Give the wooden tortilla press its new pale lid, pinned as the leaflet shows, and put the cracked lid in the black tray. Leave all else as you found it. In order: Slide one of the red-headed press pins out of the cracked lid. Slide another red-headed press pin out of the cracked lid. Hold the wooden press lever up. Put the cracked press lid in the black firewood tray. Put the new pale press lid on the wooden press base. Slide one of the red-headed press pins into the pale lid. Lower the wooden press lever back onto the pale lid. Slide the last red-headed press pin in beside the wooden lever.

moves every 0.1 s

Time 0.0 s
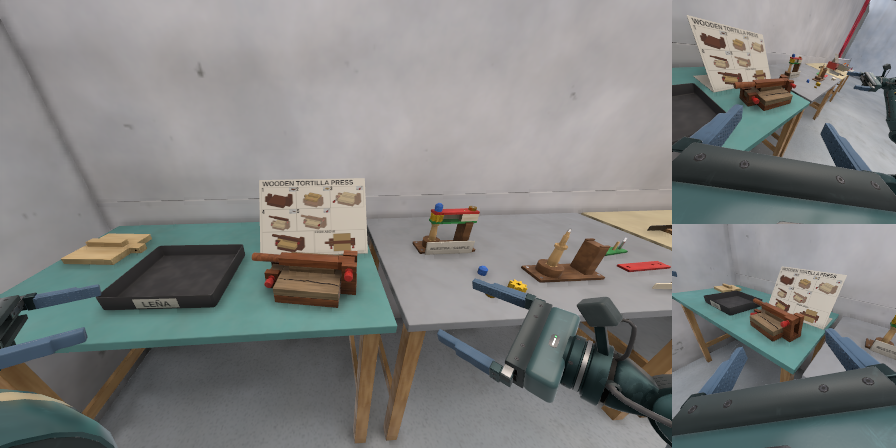C527 R553573318439517577571469563110e583618224 L402572315579517559561495421110e395598228 E517527

hold
E490502
E466507
E432514
E399521
E376525
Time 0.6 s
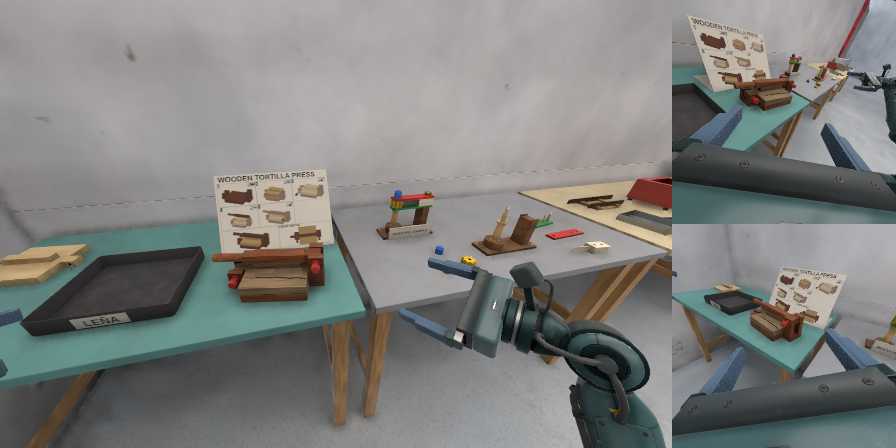C530 R532572328424517562556469577110e581617241 L385571291564517575576495436110e397597205 E504529

E368527
E378525
E403520
E439512
hold
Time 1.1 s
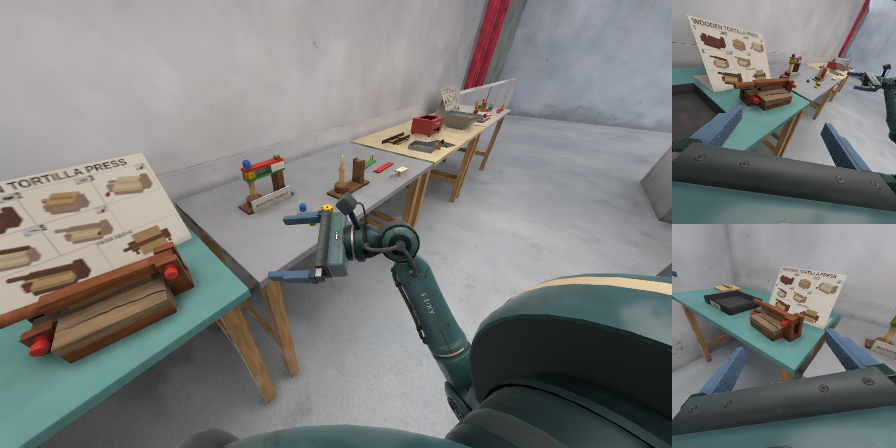C536 R471569329402517510504469595110e560614284 L369568217512517598599495489110e426594152 E471536

hold
hold
hold
hold
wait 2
B501502500
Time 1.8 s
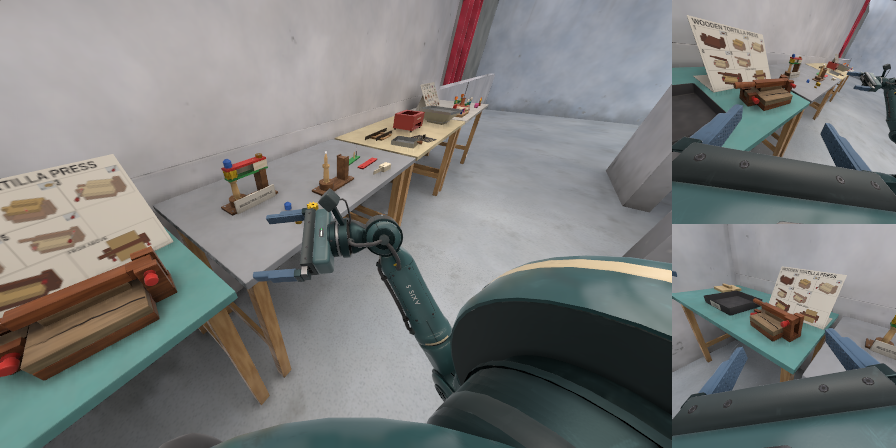C537 R467569327402517506500469595110e558614287 L369568212508517598600495493110e430594149 E469537

B501505500
B503509500
B504513500
B505517499
B506520499
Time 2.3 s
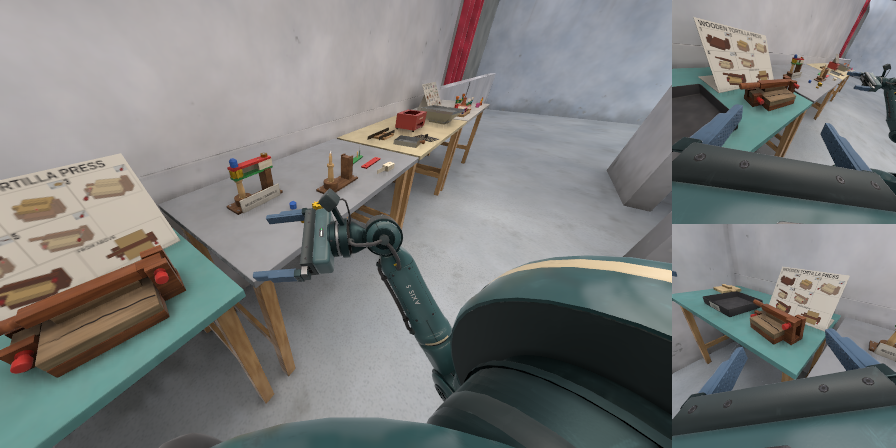C537 R467569327402517506500469595110e559614287 L369568212508517598600495493110e431594149 E469537

B507524499
B508527499
B508529499
B509531499
B510534499
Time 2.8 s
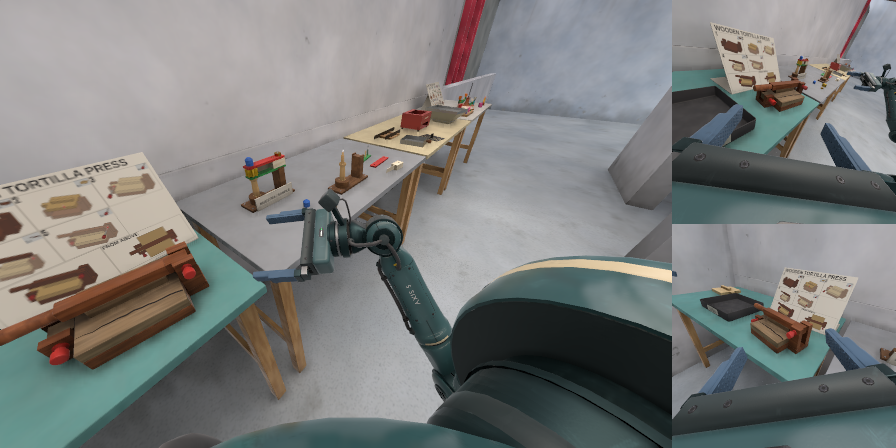C537 R467569327402517506501469595110e559614287 L369568212508517598600495493110e431594149 E468537

B511537499
B511538499
B511539499
B512540499
B512540499
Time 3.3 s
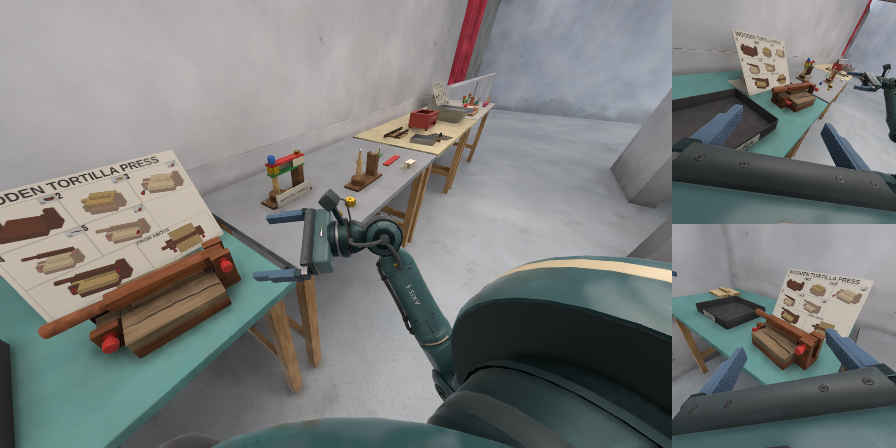C537 R467569327402517506500469595110e560614287 L369568212508517598600495493110e432594150 E469537

B512540499
B512540499
B512539499
B511538498
B510537498
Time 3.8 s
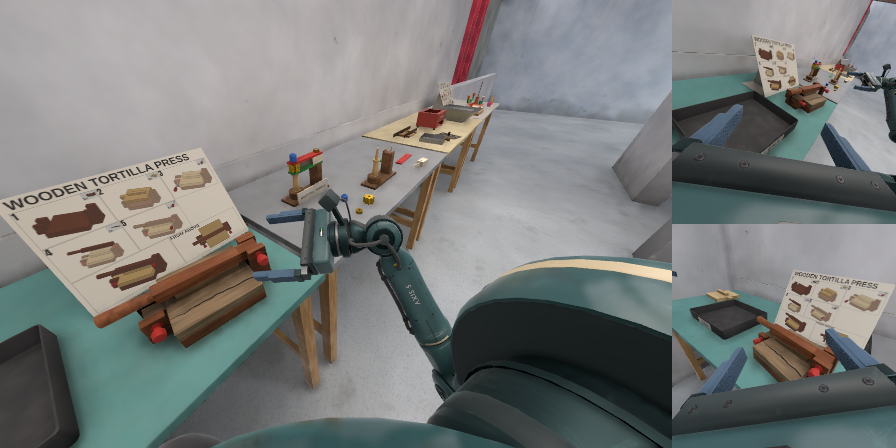C537 R467569327402517506500469595110e558614287 L369568212508517598600495493110e430594149 E469537

B510536499
B510534500
B509531499
B508528499
B508525499
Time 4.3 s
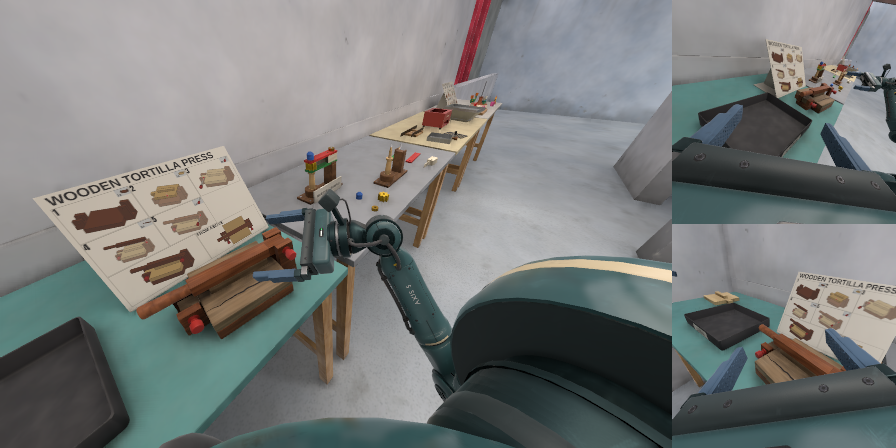C537 R467569327402517506500469595110e559614287 L369568212508517598600495493110e431594149 E469537

B507522499
B506519499
B504516500
B503512500
B502508500
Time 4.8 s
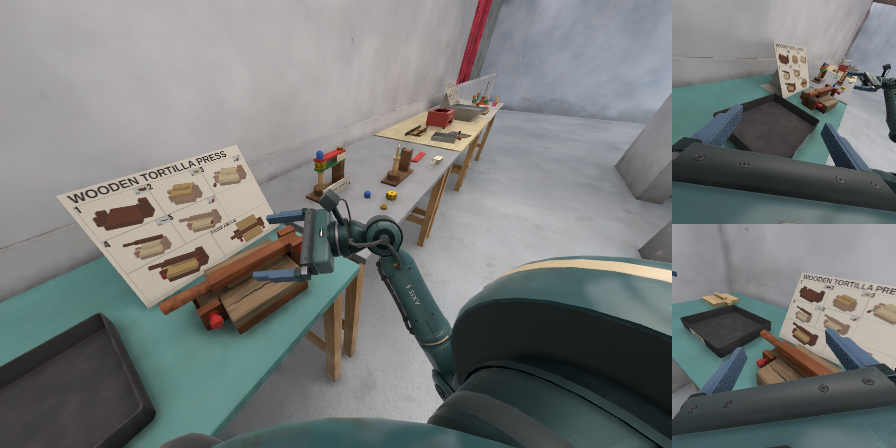C537 R467569327402517506500469595110e558614287 L369568212508517598600495493110e430594149 E469537

B502504500
hold
hold
hold
hold
hold
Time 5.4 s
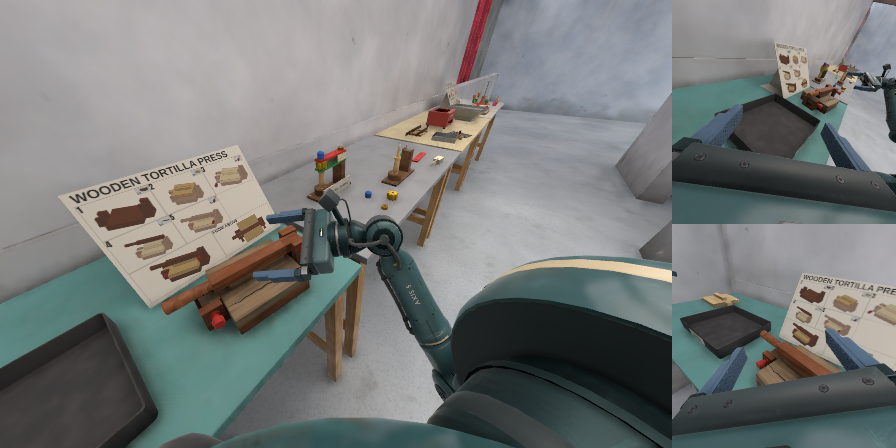C537 R467569327402517506500469595110e558614287 L369568212508517598600495493110e430594149 E469537

R497502499498503498460 L505503507498503502460
R493505498496507495460 L511507514496507503460
R488509497495510492460 L517510522494511505460
R485512498494513489460 L521513527492513507463
R483512499492514489460 L523514530491514508500
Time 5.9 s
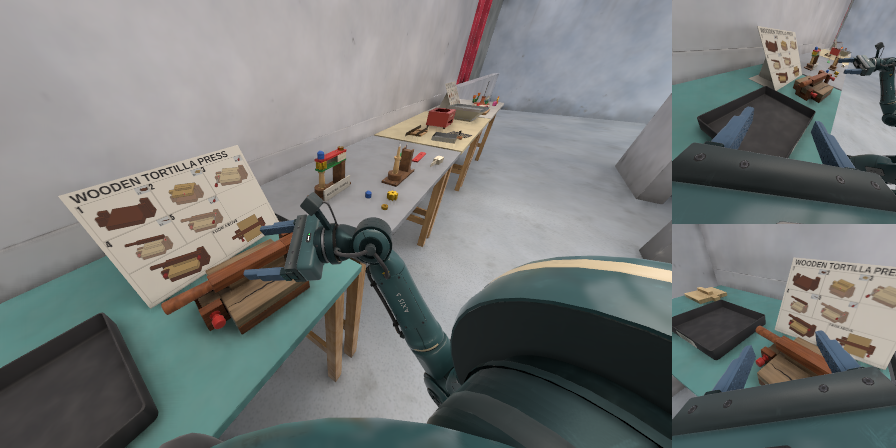C537 R462572327406528517510475596080e553615286 L375572220520526594598500479077e427593149 E469537

R482512499492515489460 L524515531491515507500
R483512496492515488460 L523515531491515507500
R486511492492515488465 L523515530491515508500
R491510489493514489500e480493513 L522514528491514508500
R493509486493514489500e506478551 L521513527491514507500
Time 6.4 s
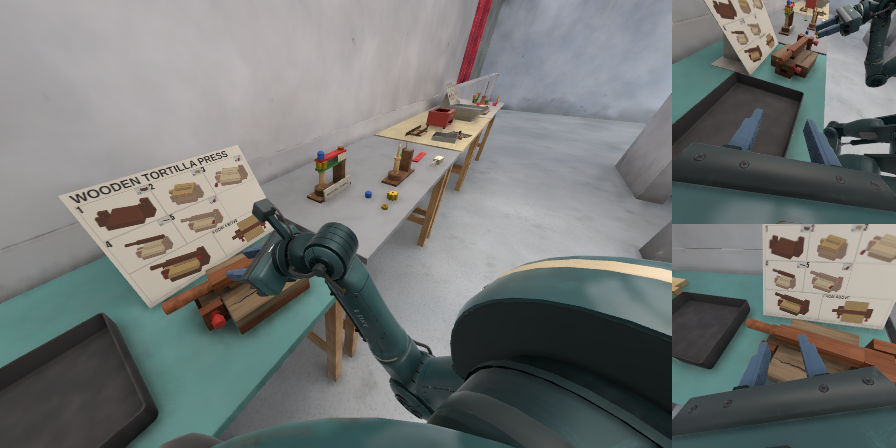C537 R455578323420549535532485594035e538613289 L388580236539544581588507453058e418589150 E469537

R493512487492514488500e514461576 L521513528491514507500
R492516491492515488500e500456567 L521514528491515508500
R491517492492515488500e481465542 L520514527491515508500
R489515490492515488500e468474523 L519513526491515508500
R489515489492514488500e464479512 L518512526491514508500
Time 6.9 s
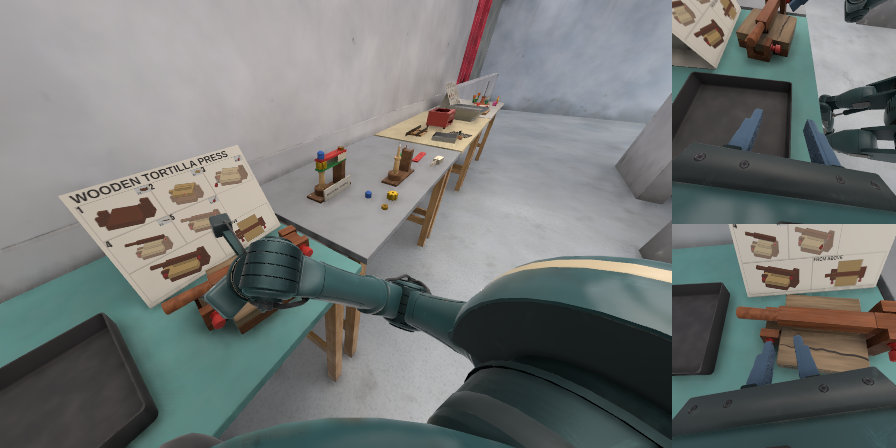C537 R450585318444569546553488584027e534596315 L399587251551562559571508430058e401578155 E469537

R489515488492514489500e465480508 L517512525491514507500
R491513490493512491500e472483505 L514510521493512506500
R493509493495509493500e479486503 L511507516495509505500e475467518
R494508494495507494500e484485506 L508506513496507504500e482480518
R494508494495507494500e487477512 L507506512496506504500e487496522
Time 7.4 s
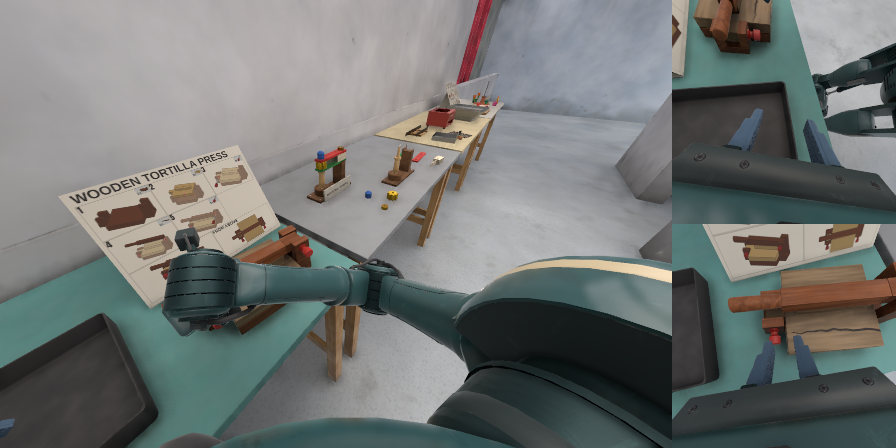C537 R445592313464581546567488573027e520587318 L406592261555574539554505416058e384561165 E469537

R493515498496507494500e491477513 L508507515495507504500e491518530
R492521502497506495500e494483509 L512508517494509504500
R491525506497505496500e498489507 L512508517494509504500
R492523509e502490507 L509506514495508504500
R495516508e505493507 L506503509497505503500
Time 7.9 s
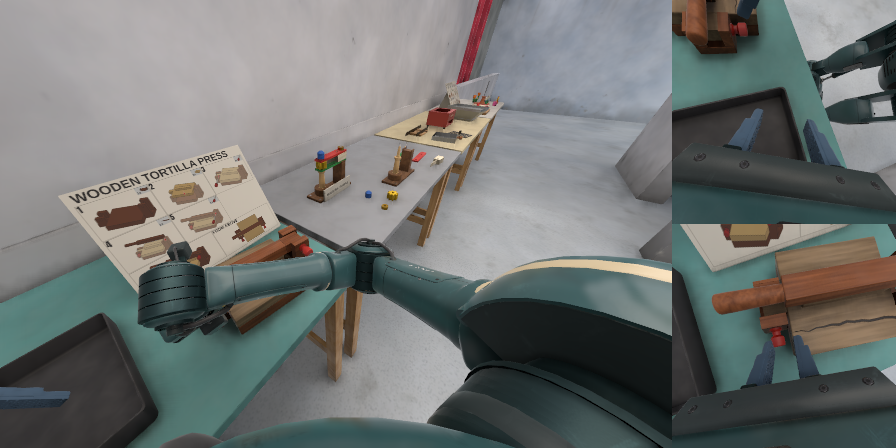C537 R441602315476586545573486567027e517578323 L411596269554581524540500408058e381572183 E469537

R499508504e504497504 L503501505
hold
hold
hold
R497504494e497496501
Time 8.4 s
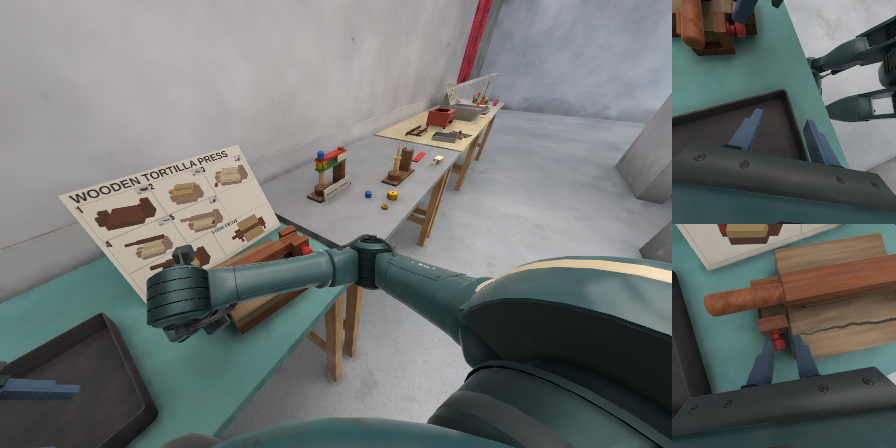C537 R441604316475586545573486567027e518578324 L412596270553582522539500408058e381573186 E469537

R495509490e494492502 L500500500500501500500
R494513494e496490504
R495515502e500490505
R497513506e502491505
R498510505e502493504
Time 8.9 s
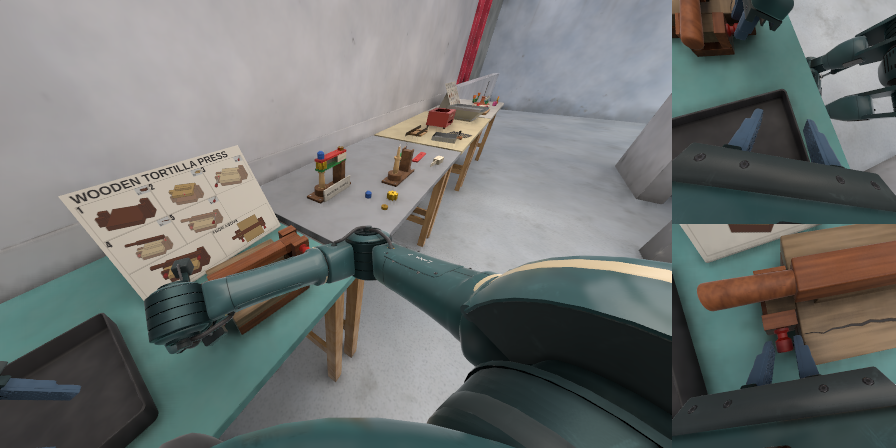C537 R438611315475586545573486567027e517573326 L412596270553582522538500407058e381573186 E469537

R498508504e501495503
R498506504e501495503
R499503502e500496502
R500501501
hold
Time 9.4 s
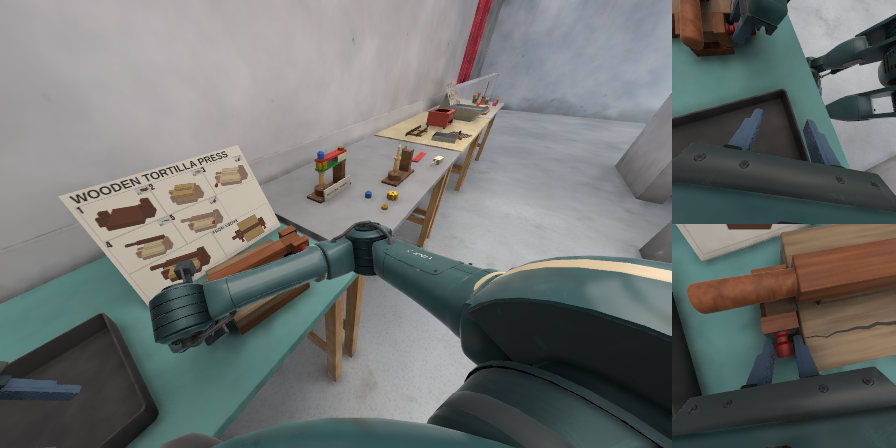C537 R438613316475586545573486567027e517571327 L412596270553582522538500408058e381573186 E469537

R500501500500500500485
hold
hold
R500500500
R501500499
R506500493e501495503
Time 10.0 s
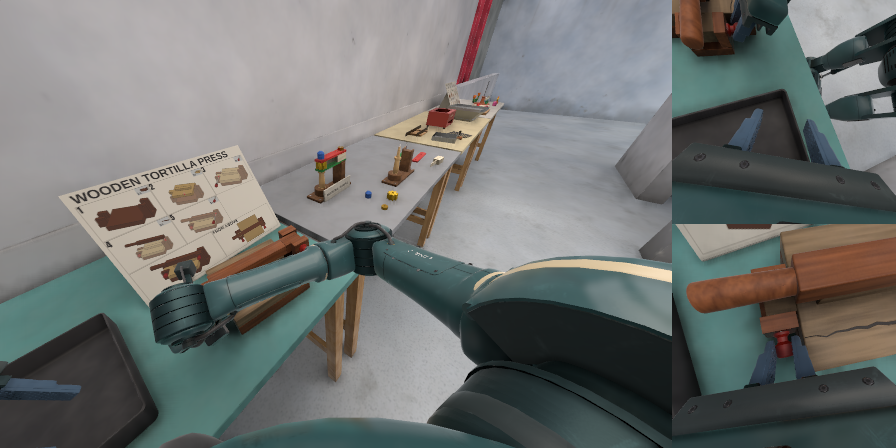C537 R438613315475586545573486567022e517571327 L412596270553582522538500408058e381573186 E469537

R513500487e502489506
R517500483e502486507
R517500482e501488505
R515500484e500494502
R512500487e499493502
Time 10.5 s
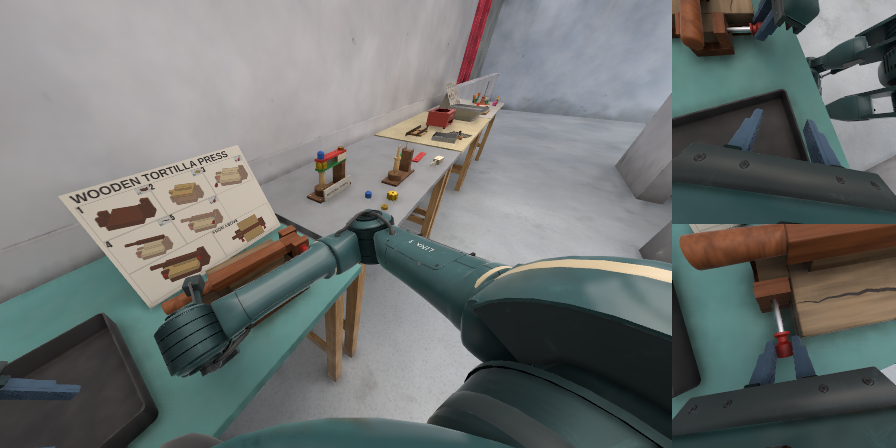C537 R446613307475586545573486567022e518566329 L412596270553582522538500408058e381573186 E469537

R507500492
hold
hold
hold
R500500500500500500510
hold
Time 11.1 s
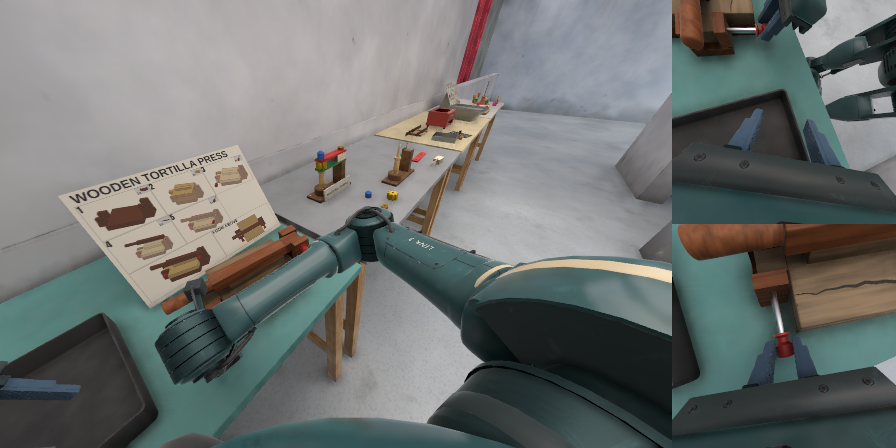C537 R447613306475586545573486567029e518565330 L412596270553582522538500408058e381573186 E469537

hold
hold
R501495498e498494501 L502499505500499500500
R504485493e494481503 L506496515500497500500
R509475490e495475505 L511494528500496500500
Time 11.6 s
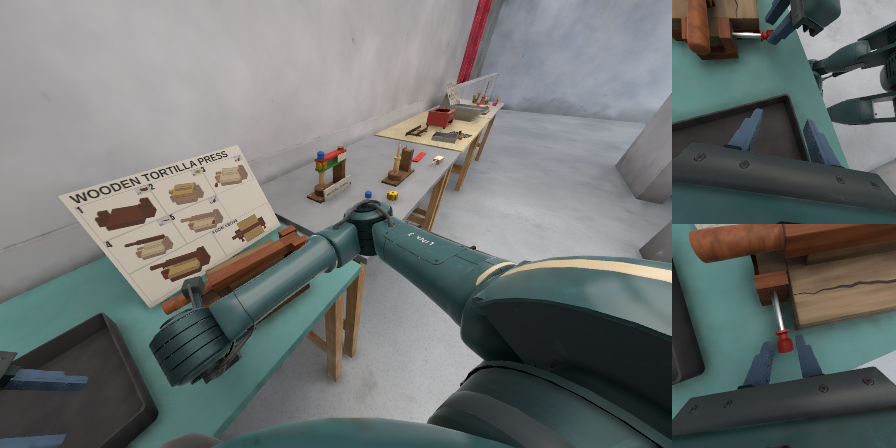C537 R448609304475586545573486567032e517561331 L414595274553582523540500409058e381574189 E469537

R514470492500499501500e500469507 L515492539500494501500
R520472504500500502500e515471512 L517490546500493501500
R528478522501500504500e537477517 L518489549501493500500
R533484534501500505500 L519489550501493500500
R534487539501500505500 L519489550500492500500
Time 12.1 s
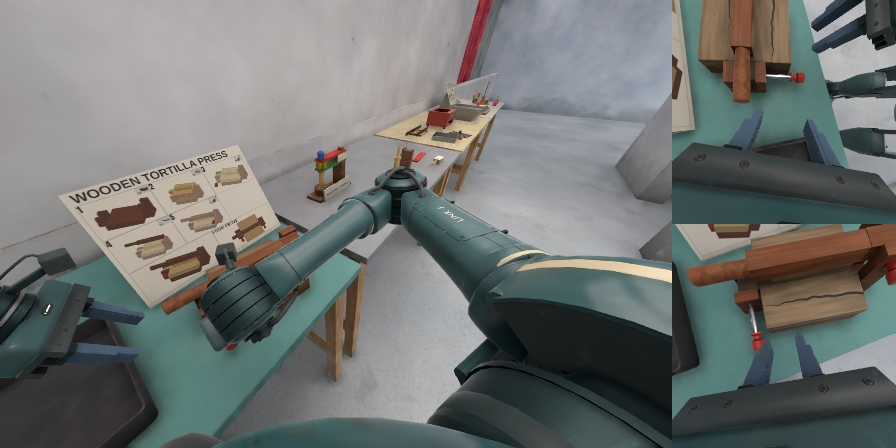C537 R461597312469584546573490567032e530549337 L423590298550582529551500414058e383579214 E469537

R534486540500500505500 L518488550500492501500
R534486540500499505500 L518489549501492501500
R534487540501499505500 L519489549501493500500
R533487540501500505500 L518489550501492500500
R533487540501500505500 L518489550501492500500
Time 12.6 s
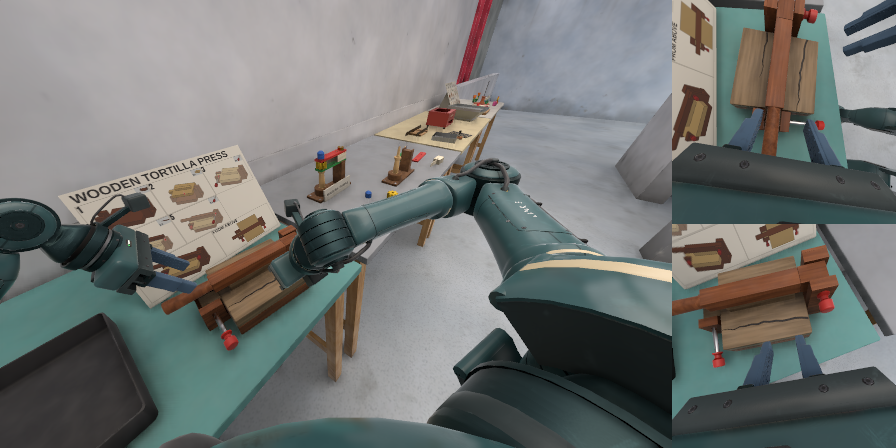C537 R479589333461580546573496568032e566545337 L432584324545582535562500421058e391576239 E469537

R534487540501500505500 L518491549501493500500
R528493537501500505500 L519499544501494500500
R515505533501500504500 L518513535501496501500
R502514527 L515522524
R495518518 L511523515501499500500
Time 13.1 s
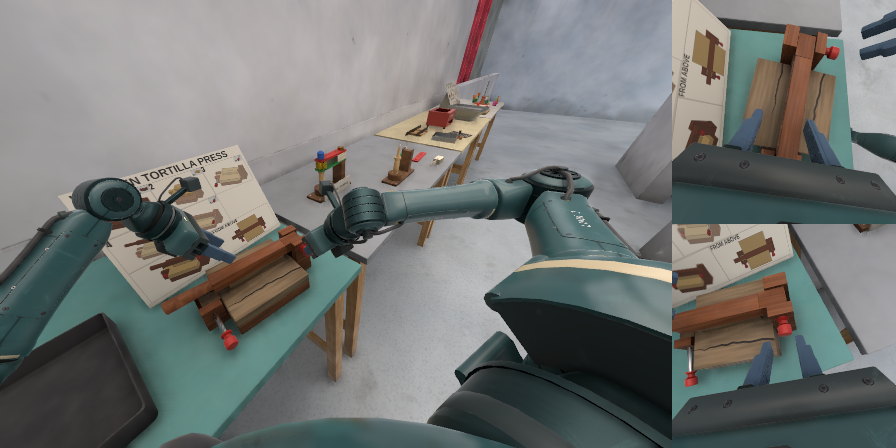C537 R488590350456577547573500568032e587545329 L442588342542582538567500426058e402572254 E469537

R494514509 L507516507
R496507503 L503507503
hold
hold
hold
R496507506
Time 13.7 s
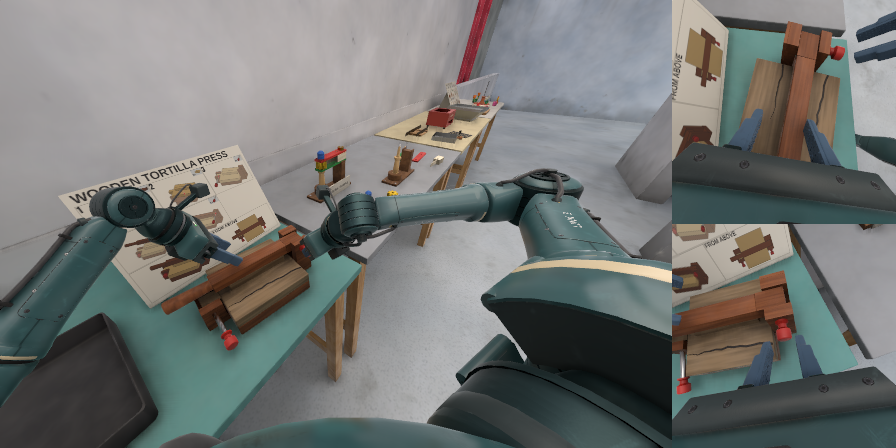C537 R486593351456577547573500568032e585547330 L443591344542582539568500426058e404574255 E469537

R491514510
R490516511
R492513508
R495510506
R496508504
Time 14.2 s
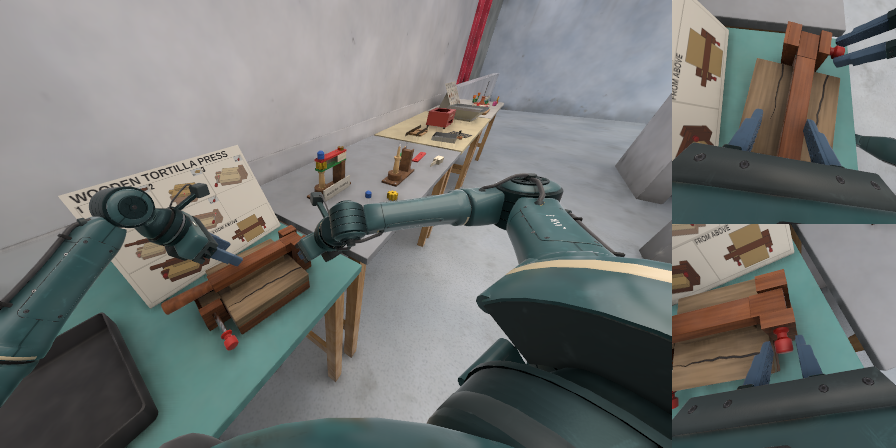C537 R482600356456577547573500568032e581550332 L443591344542582539568500426058e403574255 E469537

R498504503
hold
R500500500
R500500500500500500480
hold
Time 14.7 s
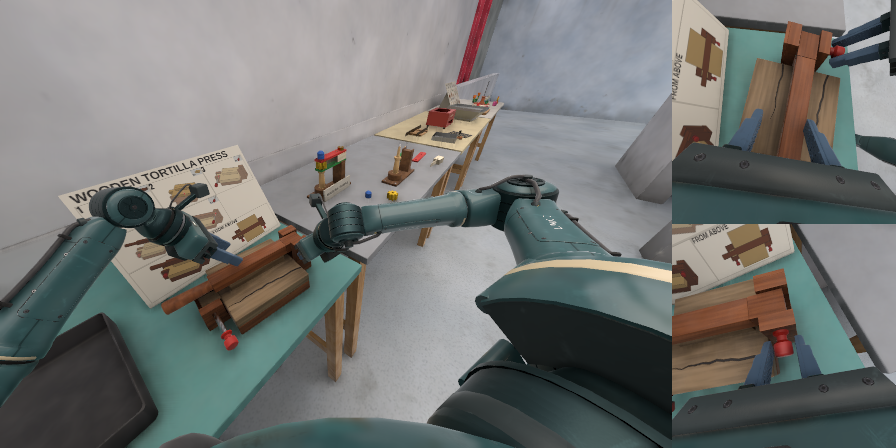C537 R482601357456577547573500568031e580550332 L443591344542582539568500426058e404574255 E469537

hold
hold
R501500499
R506500493
R513500486
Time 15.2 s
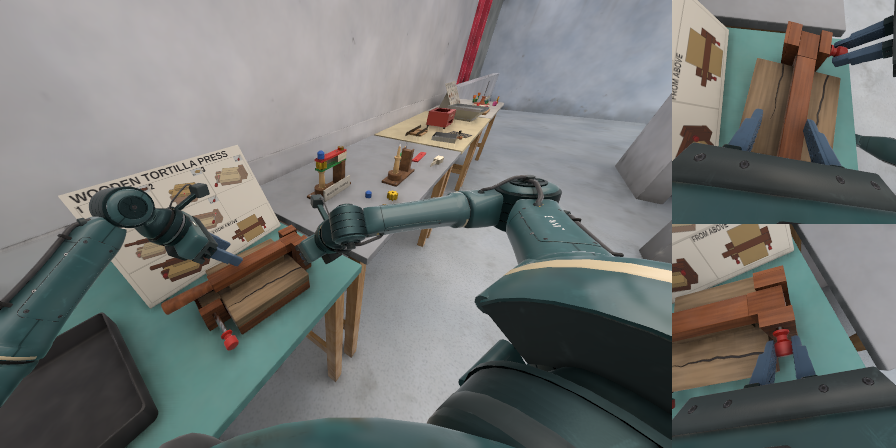C537 R483601355457577548574500568022e581550331 L443591344542582539568500426058e404574255 E469537

R517500482
R517499482e516494492
R514499484
R511500487
R507501492
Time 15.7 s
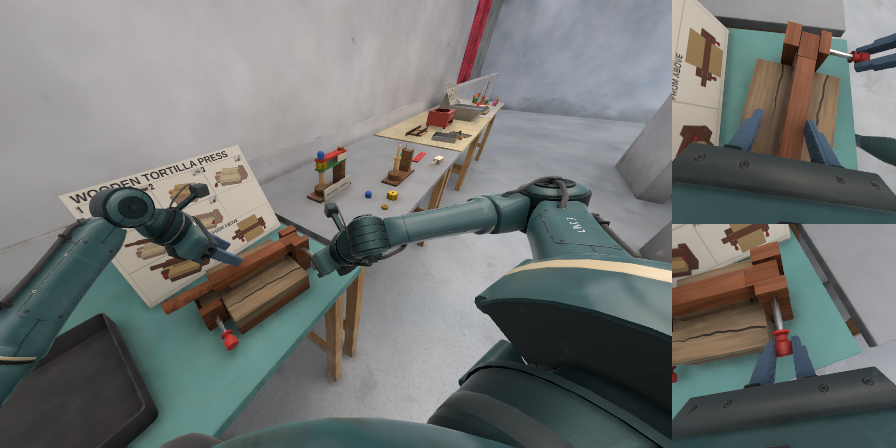C537 R491601347457577547573500568022e588549328 L443591344542582539568500426058e404574255 E469537

R503500497
hold
hold
R500500500500500500510
hold
hold
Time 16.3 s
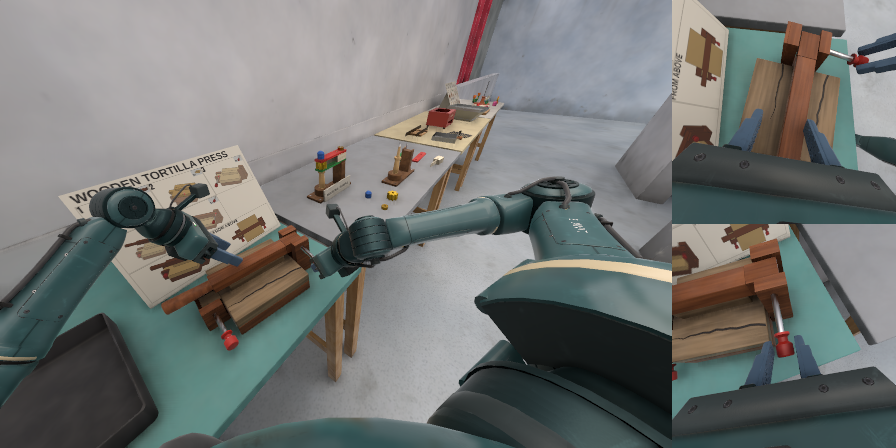C537 R491601346457577547573500568029e589549327 L443591344542582539568500426058e404574255 E469537

hold
R503495497 L503503497
R508486492 L509508493e498505495
R511479489 L512513493500501500486
R511480487 L512515497
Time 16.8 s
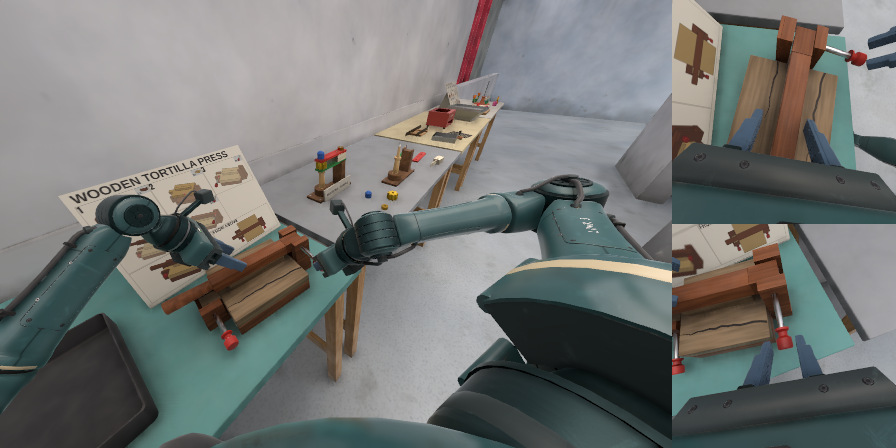C537 R494596344457577547573500568032e592547325 L446594342542582539567500426056e403576253 E469537

R508486491 L511515502
R504494496 L509514504
R501498499 L506512505
L505511505
L504507503
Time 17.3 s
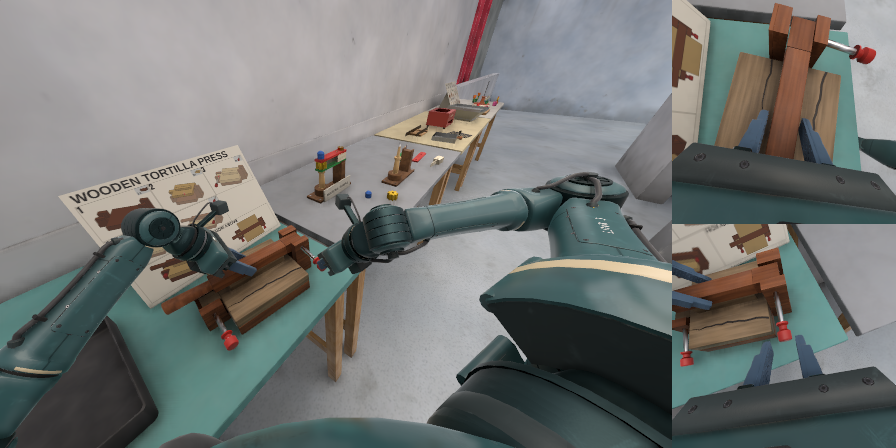C537 R496592341457577547573500568032e594546324 L450601343543582539567500426044e406579254 E469537

L502503501
hold
L500500500500500500479
L500500500
hold
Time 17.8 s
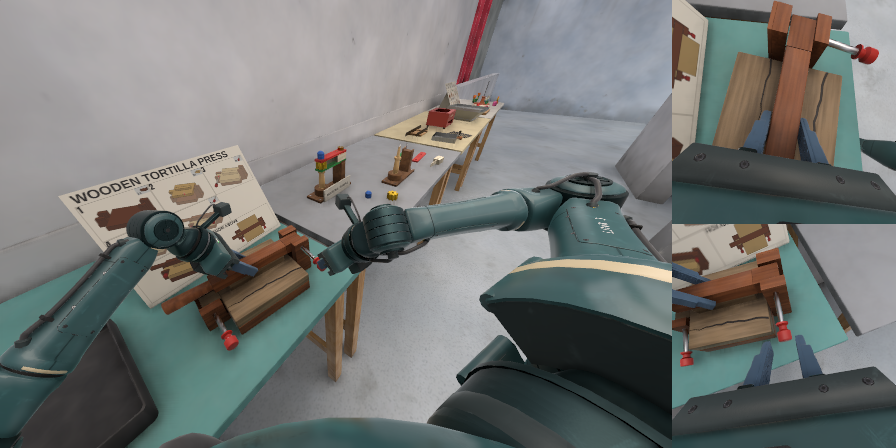C537 R496592341457577547573500568032e594546324 L451601344543582539567500426034e407579254 E469537

hold
L500499500
L500491500
L500482500
L500475500
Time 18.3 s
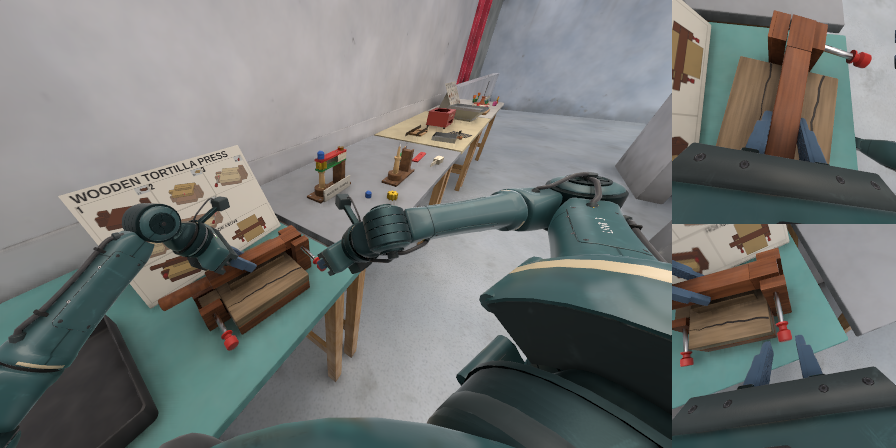C537 R496592341457577547573500568032e594546324 L451597344543582538567500426034e407578255 E469537

L500474500
L500469500
L498465496
L491473481500502500500e485491493
R499500500500501500526 L482486465500505500500e476501478
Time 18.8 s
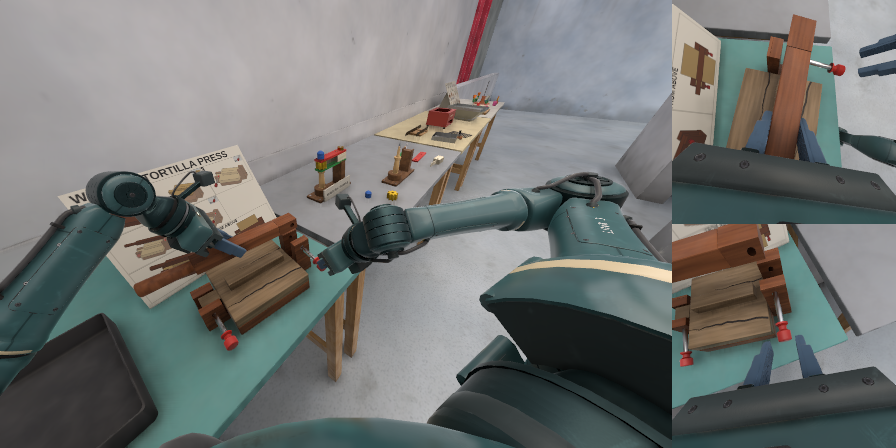C537 R496592341457577547573500568032e594546324 L449583340543582538566501425034e403572256 E469537

R494499500500504500500 L476500455499506499500e473511466
R488498500500509500500 L475507451499507499500
R482498500499514500500 L474511450499507500500
R478497499499517500500 L474511450500507500500
R475496499500519500500 L474511450500507499500
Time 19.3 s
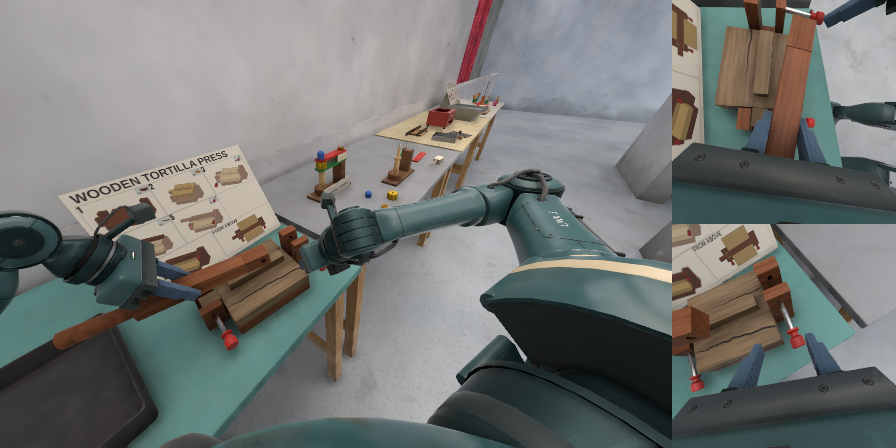C537 R488591341467577554586501551058e581548332 L435587313547582533556501417034e391578236 E469537

R475496499500520500500 L474511450499507499500
R475496499499520500500e443501515 L474511450499507500500
R475497498499519500500 L474511450499507500500
R475497498499519500500e446497506 L474511450499507500500
R475497497499520500500e447491503 L474511450499507500500
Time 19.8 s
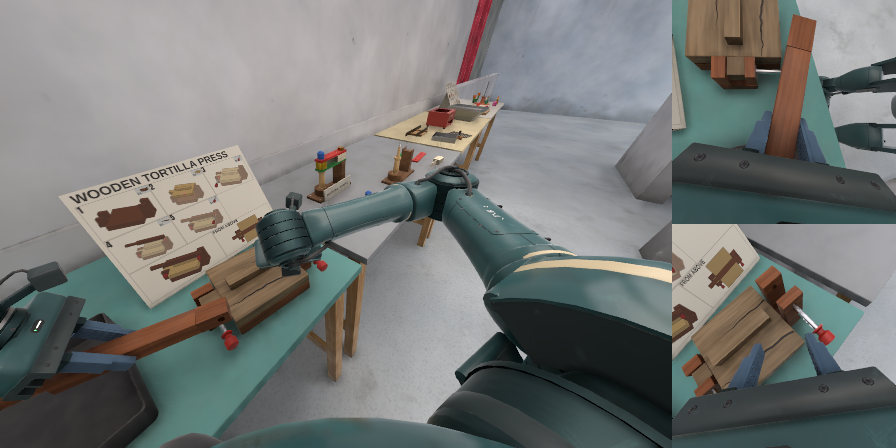C537 R475590340488578561599502517058e552549339 L422592288551582526546500411034e383579209 E469537

R475496498499520500500e449480500 L475510452500506499500
R475496497500519499500e451476497 L477509456500506499500
R475497498500519500500e454476493 L482507465500505500500
R475497497499520500500e457477490 L488505476499503500500
R475497497499520500500e456478486 L494502488499502500500
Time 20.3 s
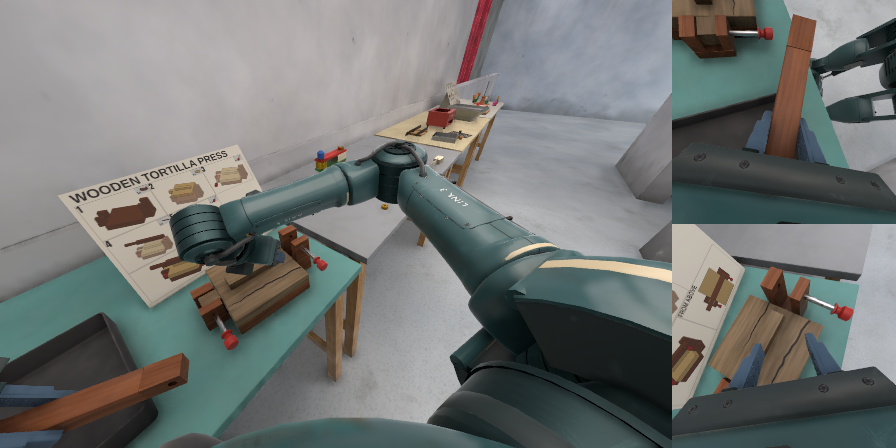C537 R462587339511579560598501481058e526537337 L412595270553582522539500408034e381573187 E469537

R475497496499519500500e460479484 L498501496
R475496497499519500500e461480481
R475496496499520500500e462482478
R474496496499520500500e462485475
R474497496499519501500e463489473
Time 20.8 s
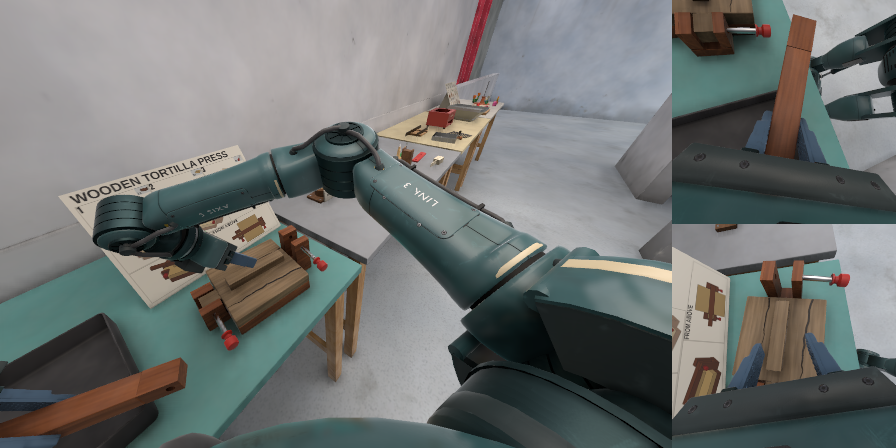C537 R450586337529580552587500451058e505528326 L412596270553582522538500407034e381573186 E469537

R474497496499519501500e463493470
R476499497499518500500
R487509503500515500500
R499522509500510501500
R507525513500505501500
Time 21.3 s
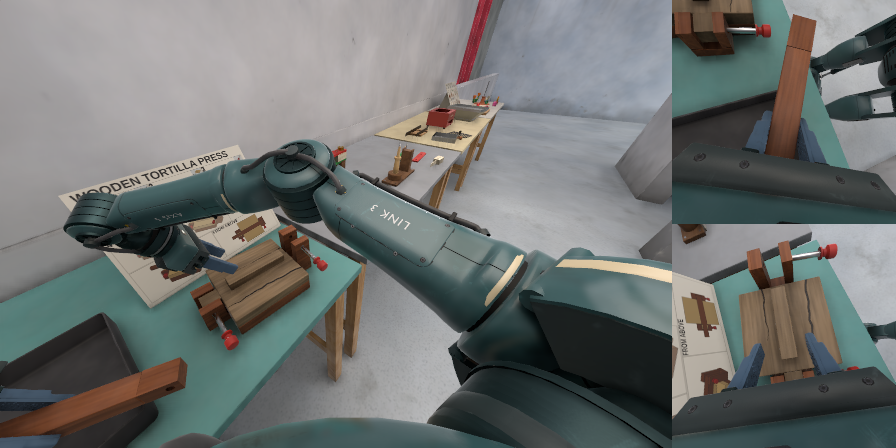C537 R441591338543581540569500427058e491531315 L412596270553582522538500408034e381573186 E469537

R509520511
R506511506
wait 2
R500500500
R501501500
R504507503
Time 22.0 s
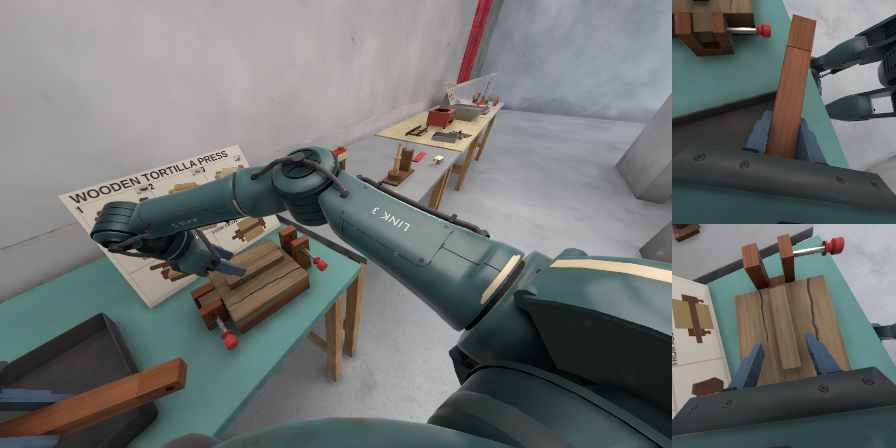C537 R443595340543581540568500427058e493534317 L412596270553582522538500408034e381573186 E469537

R508514507500501500482
R510517509
R510517508
R509515507
R507514506
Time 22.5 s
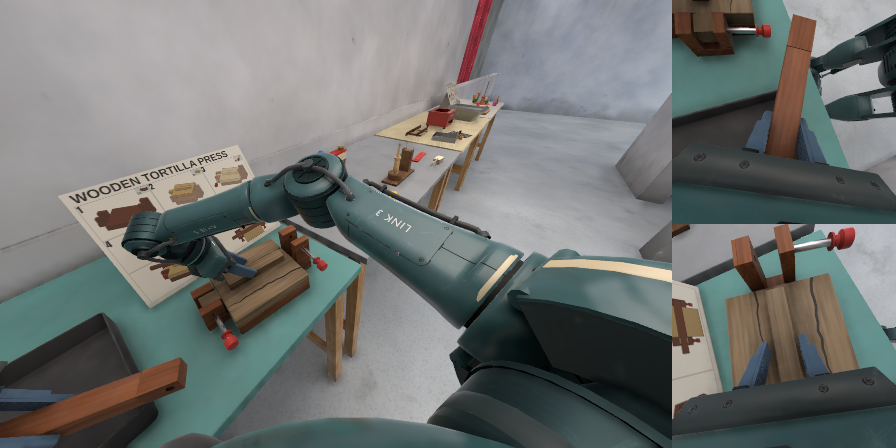C537 R448603344543581540568500426040e496538320 L412596270553582522538500408034e381573186 E469537

R506511505
R505509504
R503505503
hold
R501502501500500500479
